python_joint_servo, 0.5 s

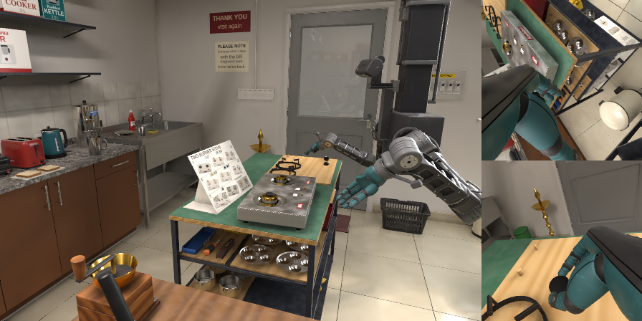R joints -20 30 34 124 -2 -74 107, 425 -624 965, 73 -16 -66, -20 -98 1, 15, tips 15 25 124, 15 66 125, 7 45 63, -10 42 56. L joints 143 123 -105 103 -80 95 56, 346 642 1105, 71 29 -64, -3 92 38, 96, tips 15 12 123, 21 -106 124, 4 -106 125, -13 -107 122. Torso joints 338. Base. Camera 521 1617 1496, 16 -95 -26, -99 -16 0
right.servo_j([-0.344, 0.529, 0.592, 2.162, -0.031, -1.296, 1.859])
right.gripper.move(0.015)
right.move_thumb(0.015, 0.025, 0.124)
right.move_index(0.015, 0.066, 0.125)
right.move_middle(0.007, 0.045, 0.063)
right.move_ring(-0.010, 0.042, 0.056)
left.servo_j([2.490, 2.139, -1.831, 1.794, -1.396, 1.661, 0.985])
left.gripper.move(0.096)
left.move_thumb(0.015, 0.012, 0.123)
left.move_index(0.021, -0.106, 0.124)
left.move_middle(0.004, -0.106, 0.125)
left.move_ring(-0.013, -0.107, 0.122)
torso.move(0.338)
base.move(0.000, 0.000, 0.000)

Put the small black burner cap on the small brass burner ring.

right.servo_j([-0.265, 0.592, 0.409, 2.257, 0.058, -1.318, 1.800])
right.gripper.move(0.000)
right.move_thumb(0.016, 0.043, 0.119)
right.move_index(0.017, 0.050, 0.120)
left.servo_j([2.490, 2.140, -1.832, 1.795, -1.396, 1.660, 0.983])
torso.move(0.339)
